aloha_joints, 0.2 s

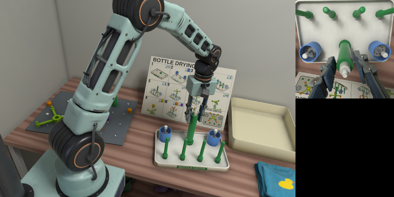R joints 31 27 -4 99 2 55 -63, 435 -282 163, -1 0 -100, -45 89 0, 39. Torso joints 341. Base. Camera -325 -262 747, 80 19 -57, 27 -96 5
[0.549, 0.470, -0.070, 1.730, 0.028, 0.952, -1.093, 0.28, 0.341, 0.000, 0.000, 0.000]

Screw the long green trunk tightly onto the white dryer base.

[0.623, 0.466, 0.029, 1.737, -0.030, 0.942, -1.501, 0.28, 0.341, 0.000, 0.000, 0.000]
